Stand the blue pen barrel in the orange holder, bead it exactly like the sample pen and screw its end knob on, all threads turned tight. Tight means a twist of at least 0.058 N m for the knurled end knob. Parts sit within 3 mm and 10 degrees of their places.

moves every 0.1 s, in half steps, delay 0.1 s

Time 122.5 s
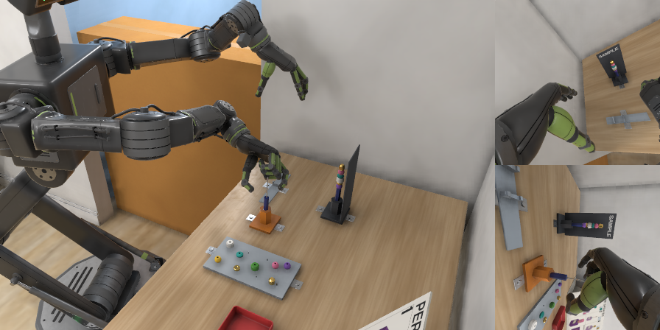C533 R512651457504565424600494500035t516512614i515581615m506543574r490540566l478539559e451598429 L522613511500600500401500512096t515512623i521394624m504394625r487393622l472396602e465601574

R502416487526534486500t501509496i501494498
R506432473529536486500t500504499i500497499m500500499r500500499l501500500
R512462450530538484500i500497500m500501500
R516494431531540483500t500501500i500496499e489498463
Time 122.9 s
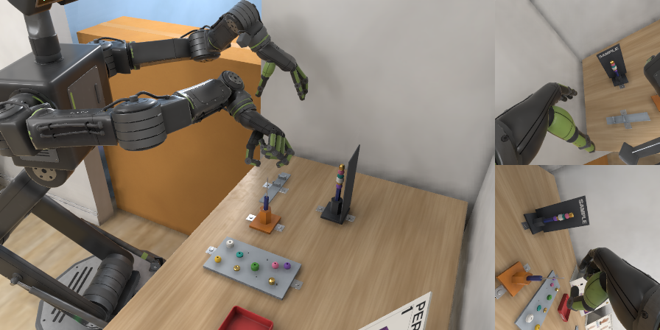C533 R513635453495580440595486474022t516521607i516574608m506543574r490540566l479539559e450591427 L522613511500600500401500512096t515512623i521394624m504394625r487393622l472396602e465601574

R519520419532538485500t501502500m500500501l500500501
R520536414530538484500t501503500i500498500
R519550416531538483500t500501499i500496499m500500499l500499500
R517556422531538483500t500501500i500500499m500500499
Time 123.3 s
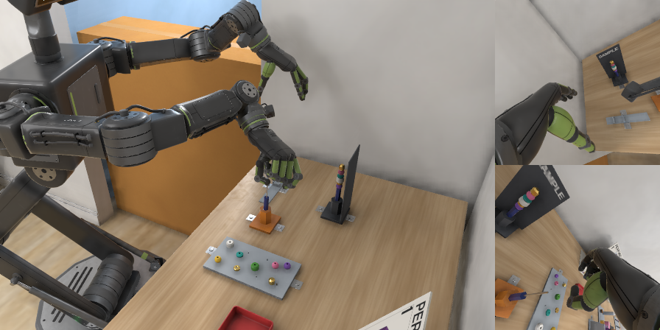C533 R517641437490592462581486444019t517523607i517570608m506544575r490540566l479539560e447594418 L522613511500600500401500512096t515512623i521394624m504394625r487393622l472396602e465601574

R517562426530538484500i500501500
R515568433530538484500m500500501r500500501
R513570436530536484500l500501500
R511570442527532485500
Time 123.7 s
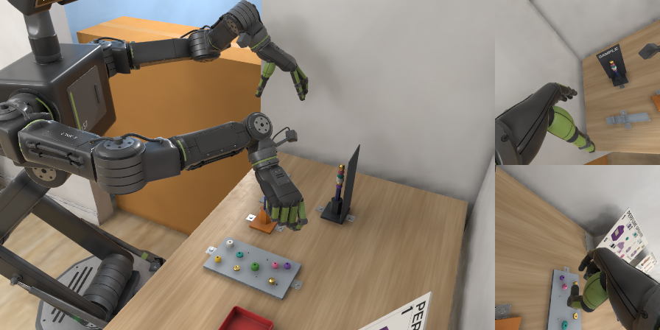C533 R521656422494599487560493421018t517524607i517570608m506544574r490540566l479538559e444603410 L522613511500600500401500512096t515512623i521394624m504394625r487393622l472396602e465601574

R508568457520524489500
R503560475512516494500
R500542490505506496500
R498524499
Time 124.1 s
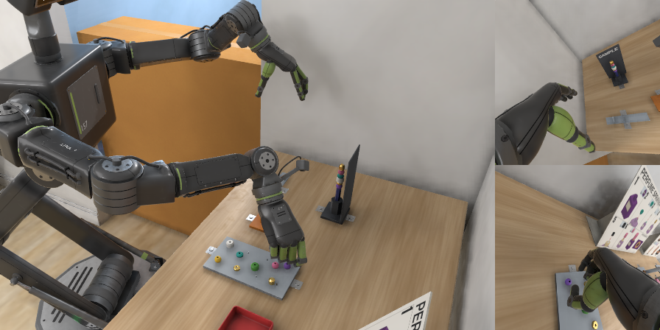C533 R523670414500600500546500411018t517524607i517570608m506544575r490540566l478539559e442611406 L522613511500600500401500512096t515512623i521394624m504394625r487393622l472396602e465601574

R497510501
R497502501500500500500
hold
R499496502
hold
